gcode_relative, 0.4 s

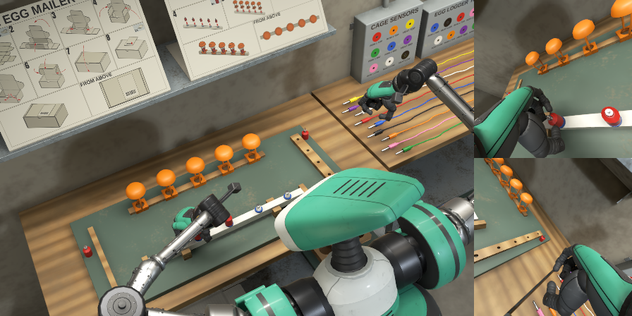R 531 -396 183, 1 1 -100, 90 43 1, 10, tips 17 30 106, 18 65 108, 6 44 74, -10 40 66, -21 39 60. L 501 212 72, 1 0 -100, -91 -42 -1, 16, tips 18 -25 107, 17 -69 108, 6 -43 74, -10 -40 66, -21 -39 59. Base. Camera -423 447 1306, 65 -27 -71, -46 -88 -9

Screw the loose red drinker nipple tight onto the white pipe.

T1 G91 G1 X0.0 Y0.0 Z0.0 A0.0 B0.0 C0.0 S9.7
T2 G91 G1 X-2.0 Y-2.6 Z0.2 A-0.4 B-0.2 C48.4 S16.0
